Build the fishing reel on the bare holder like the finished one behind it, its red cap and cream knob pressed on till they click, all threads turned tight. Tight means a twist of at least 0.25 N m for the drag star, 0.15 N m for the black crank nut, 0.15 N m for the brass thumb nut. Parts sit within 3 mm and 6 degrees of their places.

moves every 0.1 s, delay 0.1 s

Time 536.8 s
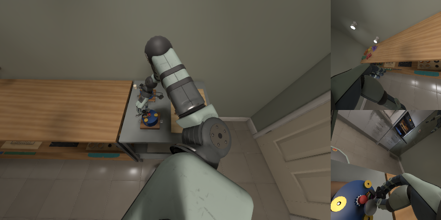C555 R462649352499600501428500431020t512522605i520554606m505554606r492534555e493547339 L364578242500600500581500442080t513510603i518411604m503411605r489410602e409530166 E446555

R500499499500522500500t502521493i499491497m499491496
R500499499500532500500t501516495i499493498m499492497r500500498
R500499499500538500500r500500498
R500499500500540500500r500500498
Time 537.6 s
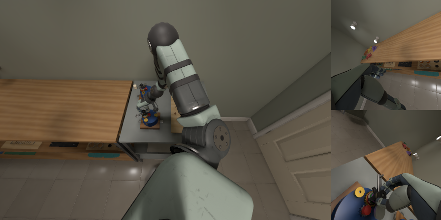C555 R462650352500600500401500512017t512524604i520553605m504554605r492534550e496538336 L364578242500600500581500442080t513510603i518411604m503411605r489410602e408530166 E446555

R500499500500540500500
R500499500500539500500r500501499
R500499500501538500500
R500499501501538500500t502517494i499492497
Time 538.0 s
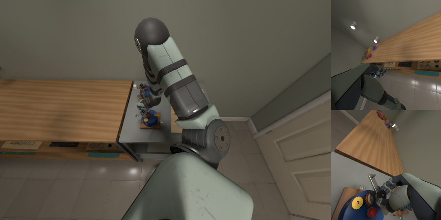C555 R462650352500600500423500564016t512524604i520553605m504554605r492534548e488534328 L364578242500600500582500442080t513510603i518411604m503411605r489410602e408530166 E446555

R501499501500539501500r500501499
R501499501500540501500t503520493i499491497m500491496
R501499501500541500500t503522492i498491497m500489495
R501498501500542500500t504523491i498490496
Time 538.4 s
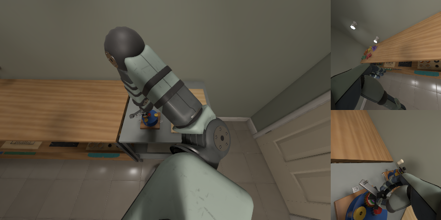C555 R462650352499600500467499595016t511524604i520552605m504554605r492535547e474534314 L364578242500600500582500442080t513510603i518411604m503411605r489410602e409530167 E446555

R502498501501542500500t505525490i498489496m500487494
R502499501501541500500t505523492m500487495r500501500
R502498501500538500500t505518494i499492498m500489496
R503498501500531500500t507521493m499488495
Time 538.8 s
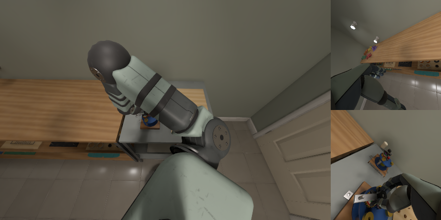C555 R462650352499600501525499597015t509525604i520551604m505555605r492536547e468538307 L364578242500600500581500442080t513510603i518411604m503411605r489410602e409530166 E446555

R503499500500521500500t508523491i498491497m499485493
R503499500500510500500t509525491
hold
Rt510525491
